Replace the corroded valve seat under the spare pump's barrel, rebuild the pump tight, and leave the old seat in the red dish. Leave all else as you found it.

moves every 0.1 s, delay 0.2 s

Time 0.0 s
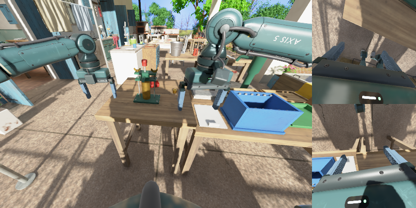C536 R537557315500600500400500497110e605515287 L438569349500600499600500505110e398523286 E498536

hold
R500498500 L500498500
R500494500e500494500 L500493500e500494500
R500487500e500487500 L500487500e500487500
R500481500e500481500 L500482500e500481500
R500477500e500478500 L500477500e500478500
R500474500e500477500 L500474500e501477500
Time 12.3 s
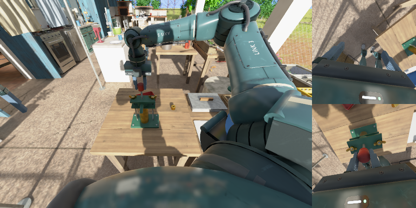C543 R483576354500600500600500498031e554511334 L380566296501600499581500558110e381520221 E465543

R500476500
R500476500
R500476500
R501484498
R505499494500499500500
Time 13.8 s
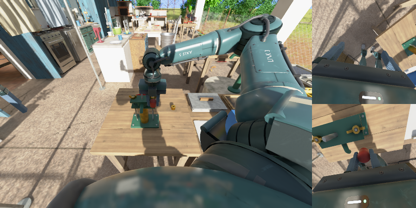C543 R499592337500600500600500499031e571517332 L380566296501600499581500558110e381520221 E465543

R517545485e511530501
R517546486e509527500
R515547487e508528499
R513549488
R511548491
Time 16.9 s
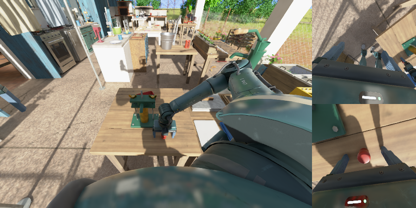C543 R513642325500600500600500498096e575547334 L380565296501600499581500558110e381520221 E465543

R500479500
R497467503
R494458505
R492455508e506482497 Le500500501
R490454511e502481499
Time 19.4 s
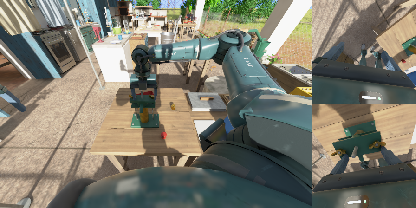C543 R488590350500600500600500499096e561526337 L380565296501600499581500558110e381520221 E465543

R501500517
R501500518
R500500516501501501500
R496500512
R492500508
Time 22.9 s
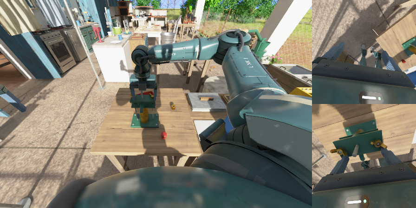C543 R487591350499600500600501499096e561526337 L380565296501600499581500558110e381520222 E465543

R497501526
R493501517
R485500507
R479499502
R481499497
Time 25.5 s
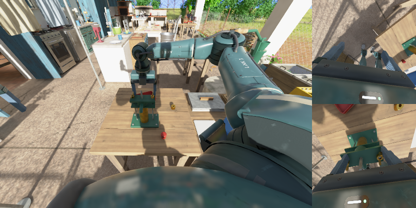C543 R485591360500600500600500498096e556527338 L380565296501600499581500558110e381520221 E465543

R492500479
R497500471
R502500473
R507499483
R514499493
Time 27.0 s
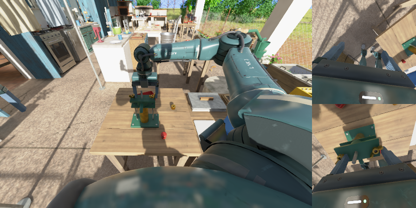C544 R489590353499600500600501498096e562527337 L380565296501600499581500558110e381520221 E465543

R491486501500513500500
R488491501500517500500
R486496500500518500500
R485498501500518500500
R485498501500518500500
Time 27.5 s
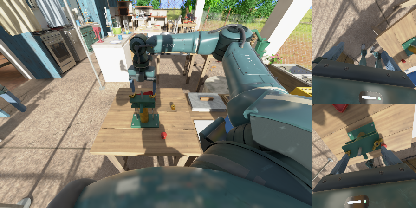C543 R485582354499600500598501481096e558523337 L380565296501600499581500558110e381520221 E465543

R486498501500519500500
R486498501500519500500
R486497501500518500500
R486496501500518500500
R486496501500516500500
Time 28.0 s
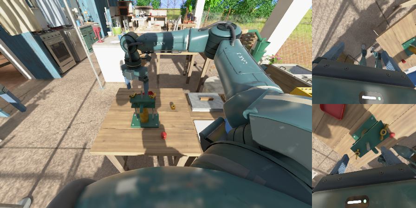C543 R477581354500600501586501448096e550522338 L380565296501600499581500558110e381520221 E465543

R488497501500512500500
R494498500500507500500
R498499500
hold
hold
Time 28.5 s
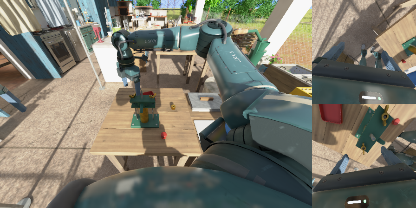C543 R471579355500600501569501428096e544520337 L380565296501600499581500558110e381520221 E465543

R500506500500499500460
R500513500500499500460
R500521501500500500460
R500525501500500500460
R501520500500500500460
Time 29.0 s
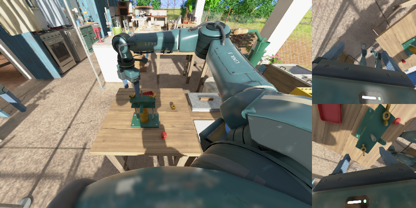C543 R471583355500600501570501428083e544521338 L380565296501600499581500558110e381520221 E465543

R501512500500500501461
R500505500
R500502500500500500500
hold
hold
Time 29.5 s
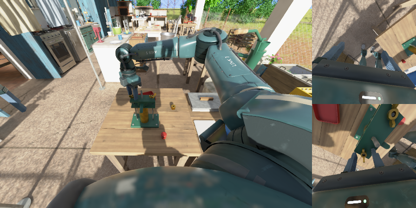C543 R471591355499600501570501428038e544525339 L380565296501600499581500558110e381520221 E465543

hold
hold
R500500500500500500470
hold
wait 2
R500500499
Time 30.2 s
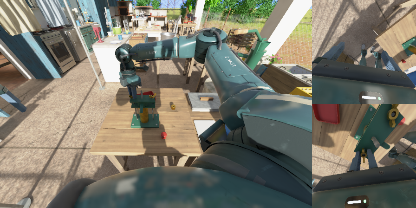C543 R471591355499600501570501428017e544525339 L380565296501600499581500558110e381520221 E465543

hold
R500496499
R500489499
R501487504
R501490513
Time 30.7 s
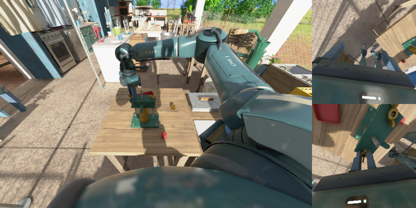C544 R471590355499600501570501428016e544525338 L380565296501600499581500558110e381520221 E465543

R506498526e499500500
R512506538e500505501
R520514543e503509502
R526520541
R531525535
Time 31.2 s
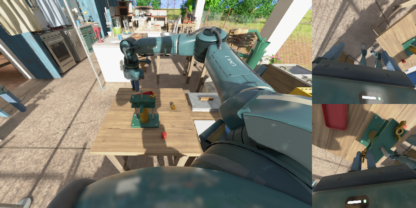C543 R475588368500600500570500428016e544525338 L380565296501600499581500558110e381520221 E465543

R535530528
R535534520
R534537513
R531542508
R528546504
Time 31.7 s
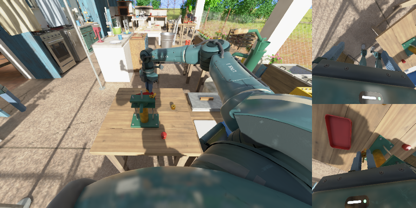C543 R493604383500600500570501428016e551533339 L380565296501600499581500558110e381520221 E465543

R522548501
R516550500
R511548499
R506542499
R502533500
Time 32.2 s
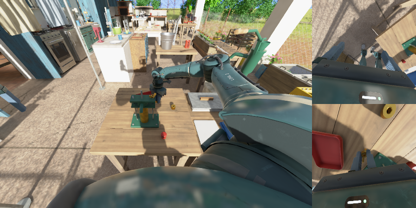C543 R505630385500600500570500429016e557544339 L380565296501600499581500558110e381520221 E465543

R500522500
R499511500
R499504499
hold
hold
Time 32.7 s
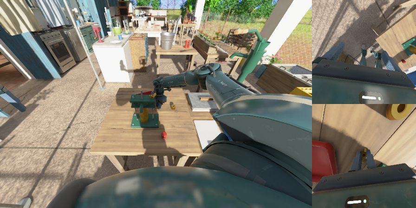C543 R506643385500600501570501429016e554552339 L380565296501600500581500558110e381520222 E465543

R500501500
hold
hold
hold
R500500500
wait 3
R500500500500500500514
hold
hold
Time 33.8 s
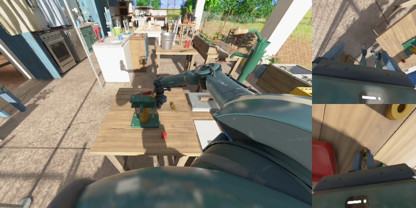C543 R507643385500600501570501429017e554552339 L380565296501600499581500558110e381520221 E465543

hold
R500498500
R499492500
R499482500
R500468499
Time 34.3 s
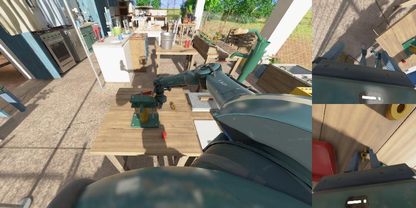C543 R507642385500600501570501429030e554552339 L380565296501600499581500558110e381520221 E465543

R500456499
R500451498
R499450496
R499450493
R498450491
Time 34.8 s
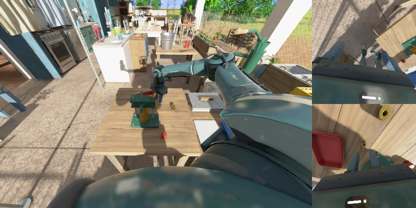C543 R506621384500600501570501428030e560543339 L380565296501600499581500558110e381520221 E465543

R497451488
R495452485e507478496
R494455480
R493458475
R491465468
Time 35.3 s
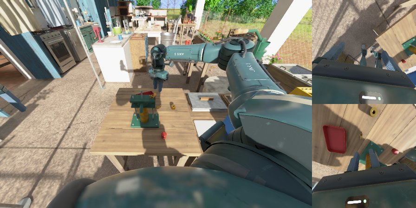C543 R504594377499600501570501428030e566531336 L380565296501600499581500558110e381520221 E465543

R489474463
R489489461
R490503465
R493516478
R496524490
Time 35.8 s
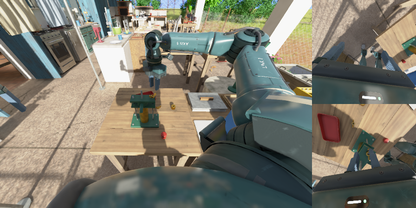C543 R499581359499600501570501428030e570525334 L380565296501600499581500558110e381520221 E465543

R499522496
R500515499
R500508500
hold
hold
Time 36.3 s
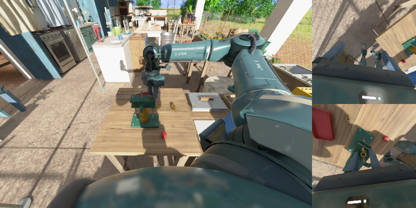C543 R497590354499600500570501428030e570528335 L380565296501600499581500558110e381520221 E465543

R500500500500500500470
hold
hold
hold
hold
R500495500
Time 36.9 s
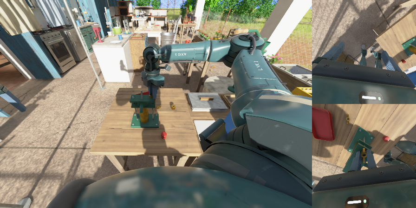C544 R497590354499600501570501428017e570528335 L380565296501600499581500558110e381520221 E465543

R500488500
R504485500
R510486499
R520497497
R530513494
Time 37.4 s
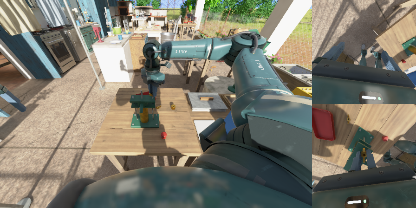C543 R498586354499600501570501428016e570527335 L380565296501600499581500558110e381520221 E465543

R535526490
R535532486
R533536483e530514483
R529538481e527512483
R526538479
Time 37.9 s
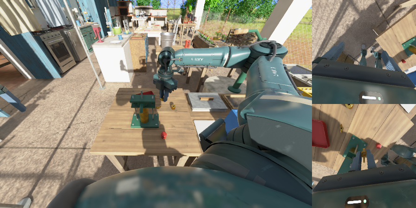C543 R513595350499600500570501428016e585533328 L380565296501600499581500558110e381520221 E465543

R524539477
R522540476
R519541474
R516541474
R513541475
